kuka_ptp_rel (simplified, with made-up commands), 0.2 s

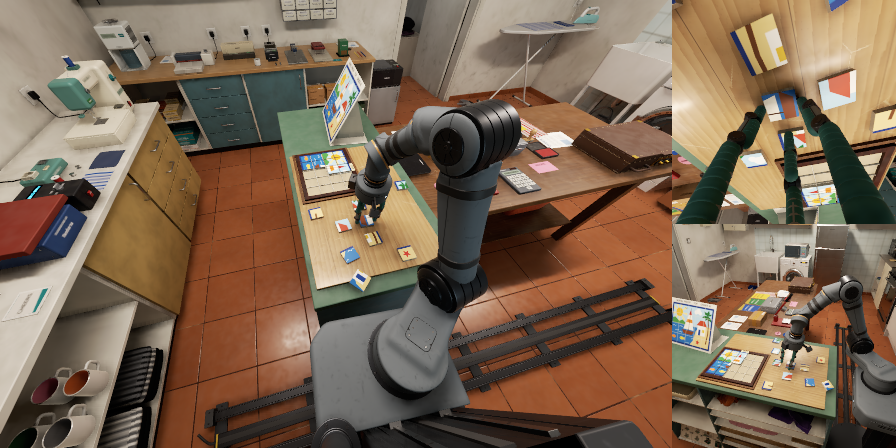R joints 48 -64 15 120 -16 41 -21, 502 -37 34, 18 -1 -98, -51 86 -10, 57. Torso joints 700. Base. Head -10 52. Camera 14 156 646, 60 -11 -79, -18 -98 0

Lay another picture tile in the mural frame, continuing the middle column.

PTP_REL {A1 -0.38, A2 0.46, A3 -1.37, A4 -0.98, A5 -0.45, A6 2.72, A7 -1.20}
GRIP(50.8)
